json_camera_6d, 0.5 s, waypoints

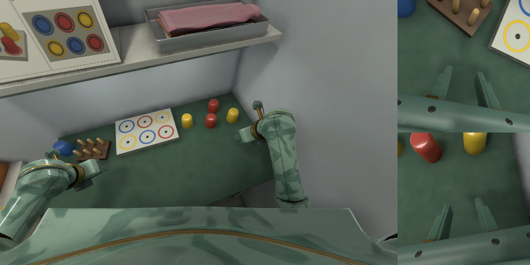R 180 13 587, -15 15 98, 94 -29 19, 40. L -372 145 525, -13 19 97, 87 -45 20, 40. Base. Head 0 58. Camera 605, 0 -53 -85
{"right": {"position": [0.180, 0.013, 0.587], "rotation": [-0.316, -0.944, 0.098, 0.936, -0.294, 0.191], "gripper": 0.040}, "left": {"position": [-0.372, 0.145, 0.525], "rotation": [-0.474, -0.874, 0.107, 0.871, -0.448, 0.202], "gripper": 0.040}, "base": [0.000, 0.000, 0.000], "head": [0.001, 1.012]}

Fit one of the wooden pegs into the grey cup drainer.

{"right": {"position": [0.180, 0.013, 0.587], "rotation": [-0.316, -0.944, 0.098, 0.937, -0.295, 0.186], "gripper": 0.040}, "left": {"position": [-0.389, 0.121, 0.536], "rotation": [-0.549, -0.812, 0.198, 0.830, -0.502, 0.242], "gripper": 0.037}, "base": [0.000, 0.000, 0.000], "head": [0.000, 1.012]}
